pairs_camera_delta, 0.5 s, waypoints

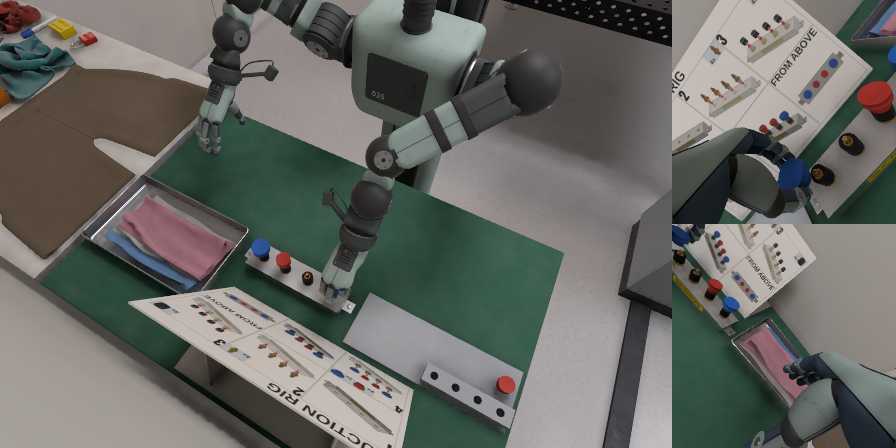R -232 -190 854, 2 52 86, -50 74 -44, 81, tips 12 -11 103, 18 88 105, 4 90 105, -11 90 102. L 0 116 762, 0 53 85, 49 -74 46, 29, tips 13 -18 104, 20 -59 106, 6 -60 106, -9 -34 53. Base. Camera 802, -1 -52 -85

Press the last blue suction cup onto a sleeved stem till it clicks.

R: position x=+0 y=+0 z=+0 thumb thumb_x=+0 thumb_y=+0 thumb_z=+0 index index_x=+0 index_y=+1 index_z=-1 middle middle_x=+0 middle_y=+0 middle_z=+0 ring ring_x=+0 ring_y=+0 ring_z=+0 | L: position x=-14 y=-5 z=+6 rotation rx=-0.1 ry=-0.1 rz=+0.1 grip=-14 thumb thumb_x=+1 thumb_y=-12 thumb_z=-2 index index_x=-1 index_y=+6 index_z=-1 middle middle_x=-1 middle_y=+6 middle_z=-2 ring ring_x=+0 ring_y=+0 ring_z=-4 | base forward=+0 left=+0 turn_left=+0.0
